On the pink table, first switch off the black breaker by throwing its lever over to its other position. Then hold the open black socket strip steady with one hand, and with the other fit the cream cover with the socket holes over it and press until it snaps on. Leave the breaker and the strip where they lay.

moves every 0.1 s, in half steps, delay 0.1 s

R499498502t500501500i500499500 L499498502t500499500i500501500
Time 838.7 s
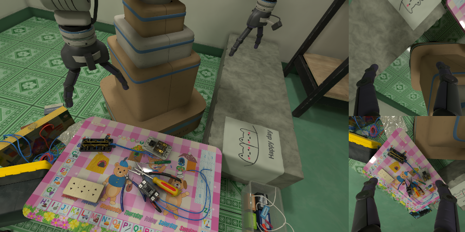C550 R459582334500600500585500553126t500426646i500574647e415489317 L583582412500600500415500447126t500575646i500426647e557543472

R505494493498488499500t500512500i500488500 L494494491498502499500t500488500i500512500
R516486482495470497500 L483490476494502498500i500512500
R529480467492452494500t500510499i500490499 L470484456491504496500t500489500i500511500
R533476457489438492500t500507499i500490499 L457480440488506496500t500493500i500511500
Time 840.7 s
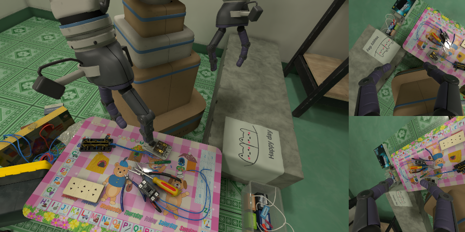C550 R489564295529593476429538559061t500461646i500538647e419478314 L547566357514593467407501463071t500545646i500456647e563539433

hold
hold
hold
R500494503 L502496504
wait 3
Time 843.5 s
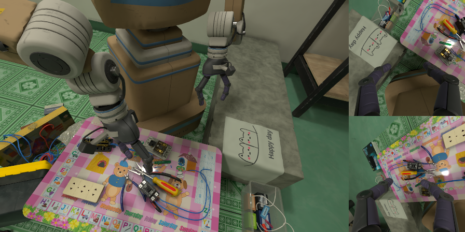C550 R489602296529593476429538560062t500460646i500539647e417524311 L547604357513594468407500463072t500545646i500456647e570576430

R502540501e503554495 L502542501e506546495
R499542502e503556495 L500544500e505546493
R500540500e502554494 L499540502e506546492
R499542502e503556495 L500542503e507546493
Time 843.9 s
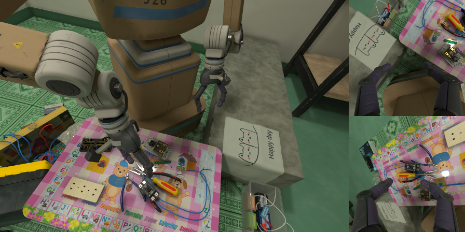C550 R489612296529593476429537560062t500460646i500539647e417535310 L547613357513594468407500463072t500545646i500456647e572586429

R502536501e505552493 L502540501e507544493
R500538503e505552493 L502540501e505546493
R502538501e505554493 L500540500e506546492
R500540500e503556495 L499540502e506546492
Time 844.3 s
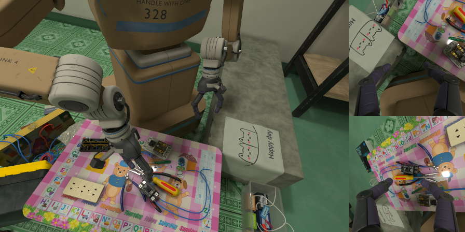C550 R489621296529593476429537560062t500460646i500539647e417546309 L547622357513594468407500463072t500545646i500456647e573595428

R500540500e503558495 L499540502e506546492
R500532500e503554495 L500532500e505544489
R502524501e506548492 L500526500e504544488
R502514501e505536493 L500516500498500499500e503532490
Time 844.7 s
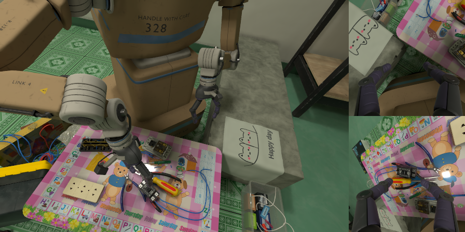C550 R489629296529593476429537560062t500460646i500539647e417557308 L547631357513594468407500463072t500545646i500456647e575605426

R502506501497500500500e504524498 L502508501e502516494
R500498500e502512501 L500500500
L500498500
hold
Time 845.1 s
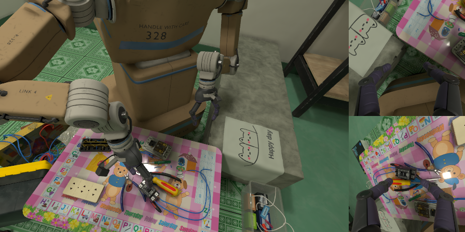C550 R489631295529592475429538559062t500460646i500539647e417563307 L547633357514593467407500463072t500545646i500456647e576609424

R500500503
hold
R504514501
R512540494e510510500
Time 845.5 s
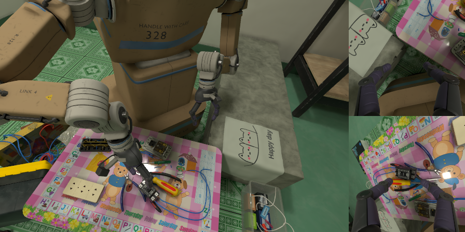C550 R489631295529592475429538559062t500460646i500539647e417563307 L547633357514593467407500463072t500545646i500456647e576609424

R517554490499500502500
R515548489
R510532493t500512500i500488500
R505514496t500505499i500493499
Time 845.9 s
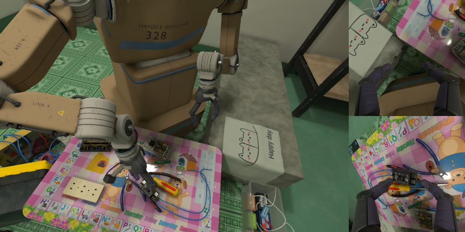C550 R492641293528593475429537559062t500460646i500539647e420566307 L547633357514593467407500463072t500545646i500456647e576609424

Rt500503500i500496500
Rt500505500i500495500
R500496503498500496500t500509499i500488498
R497496505495500494500t500516496i500477494
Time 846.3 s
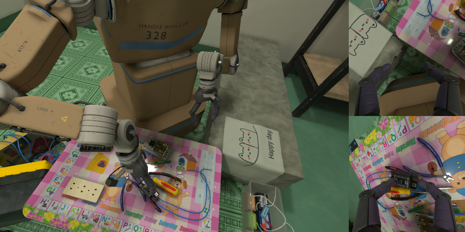C550 R493643293528593475429538559049t500466646i500532647e420567308 L547633357514593467407500463072t500545646i500456647e576609424

R495498507493500493500t500520493i500470489
R493498507493498493500t500518494i500473490
R494498505495500494500t500516496i500478493
Rt500511498i500486497
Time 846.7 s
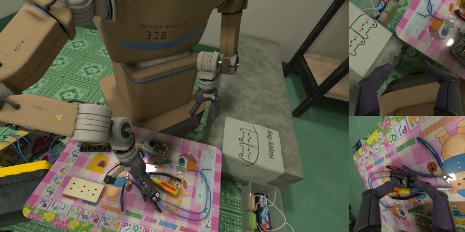C550 R492643294532590471430543557032t500475645i500523645e416568310 L547633357513593467407500463072t500545646i500456647e576609424

R500498503498500499500t500508499i500491499
Rt500505499i500494499
Rt500504499i500496499
Rt500502499i500498499
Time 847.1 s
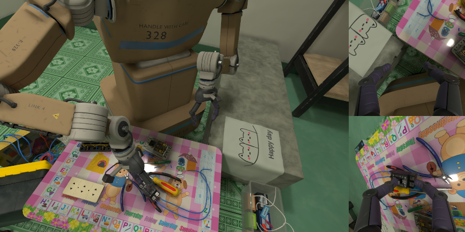C550 R491643294534589470431545557033t500474646i500524646e414568311 L547633357513593467407500463072t500545646i500456647e576609424

Rt500501500i500499500
Rt500499500i500502500
Rt500497500i500504500
Rt500494500i500508501
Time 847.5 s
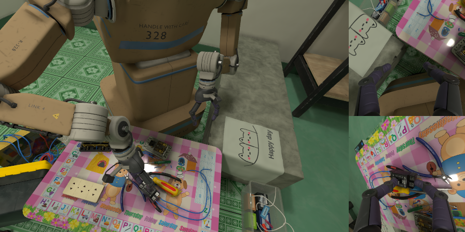C550 R491643294534589470431545557035t500473646i500524646e414568311 L547633357513593467407500463072t500545646i500456647e576609424

Rt500493500i500507501
Rt500496500
Rt500499500
R499478502t500494500i500508500
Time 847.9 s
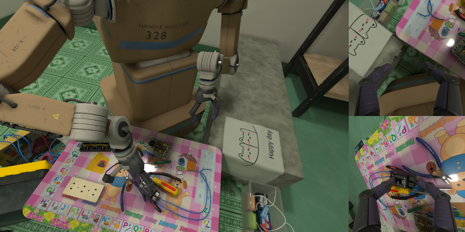C550 R491643294534589470431545557049t500466646i500532647e414568311 L547633357513593467407500463072t500545646i500456647e576609424

R495448507
R491428509
R490424507
R494442505t500499500
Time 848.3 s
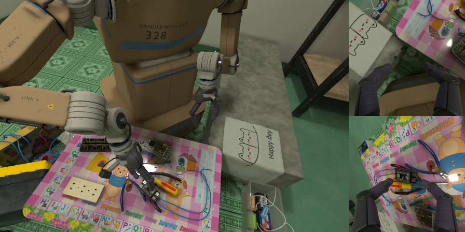C550 R491637295534589470431546557061t500461646i500538647e414564309 L547633357514593467407500463072t500545646i500456647e576609424

R498468503
hold
hold
hold
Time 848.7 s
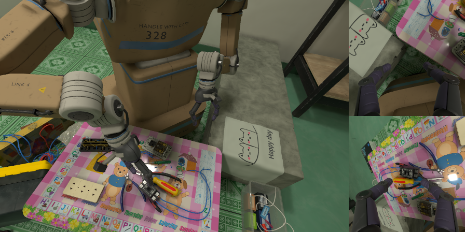C550 R490628295534589470431545557063t500460646i500539647e414560308 L547633357514593467407500463072t500545646i500456647e576609424

Rt500498501i500502501
Rt500490503i500511502
Rt500481503i500522502
Rt500472500i500529500
Ri500524498
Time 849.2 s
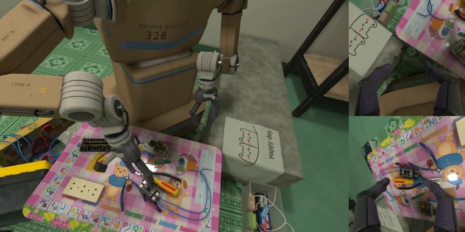C550 R490628295534589470431545557084t500449649i500550649e414560308 L547633357513593467407500463072t500545646i500456647e576609424

Rt500486497
hold
Rt500497499i500502499
hold
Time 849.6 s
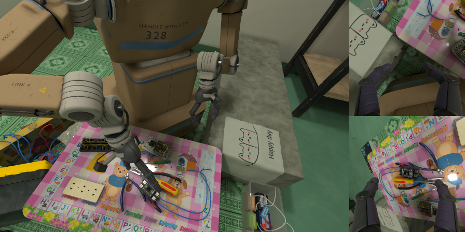C550 R490628295534589470431545557126t500427647i500573647e414560308 L547633357513593467407500463072t500545646i500456647e576609424

R489500512504506498500t500512500i500489500
R467506528513514495500i500488500
R447510546520524492500t500511499i500490499
R431516559527530493500t500507499i500491499
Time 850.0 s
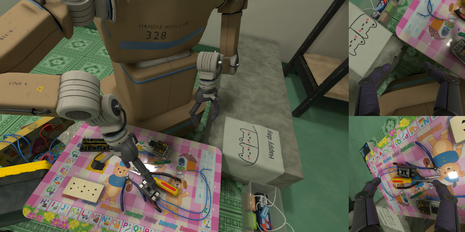C550 R488628297534590471433544560118t500432647i500567648e411560309 L547633357513593467407500463072t500545646i500456647e576609424

R422518567530534492500t500506500i500489500
R420520568532536493500t500505500i500488500
R420520568532538493500t500505500i500488500
R421520569533538494500t500507500i500489496
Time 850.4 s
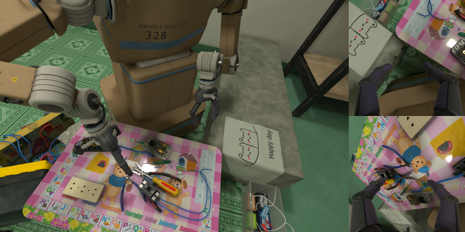C550 R471633311533593482454532583092t500444646i500552647e396555318 L547633357513593467407500463072t500545646i500456647e576609424

R421518569532536496500t500508500i500488491
R418520570532536496500t500508500i500486485
R427518561528534498500t500508497i500489488
R441514549524528500500t500508494i500490493
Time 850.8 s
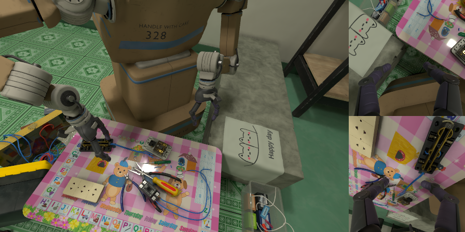C550 R455638325533594495480512597067t500453646i500536638e383544330 L547633357513593467407500463072t500545646i500456647e576609424

R460508535517518500500t500508490i500491497
R480502518507508500500t500511487i500494499
Rt500510490i500496500
R500498500500500500500t500508494i500498500
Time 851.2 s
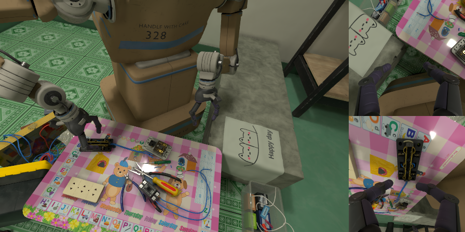C550 R446640332532595502494500600044t500464636i500525631e380537334 L547633357513593467407500463072t500545646i500456647e576609424

Rt500506498
Rt500505500
Rt500498502i500499500
Rt500503500
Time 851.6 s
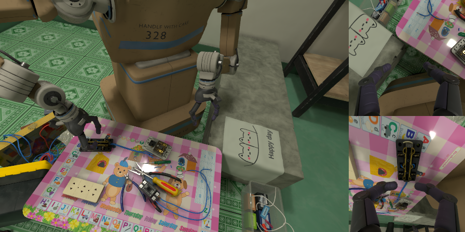C550 R446640332532595502494500600033t500474630i500523631e380537334 L547633357513593467407500463072t500545646i500456647e576609424

R500502503499500502500
R500514503499500504500
R500526503500500507500
R502534501500502510500
